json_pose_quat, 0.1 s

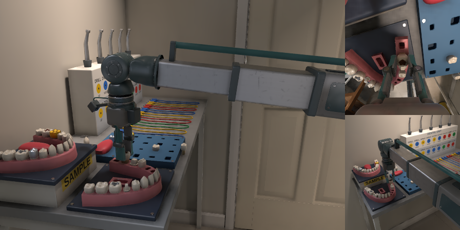R 806 11 919, 0 0 -100, -22 -98 0, 25. Base. Camera 538 674 1241, 19 -94 -30, -98 -20 -1
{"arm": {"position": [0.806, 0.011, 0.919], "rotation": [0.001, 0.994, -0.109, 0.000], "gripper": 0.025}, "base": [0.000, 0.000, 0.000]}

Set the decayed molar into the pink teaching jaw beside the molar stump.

{"arm": {"position": [0.806, 0.011, 0.902], "gripper": 0.015}}
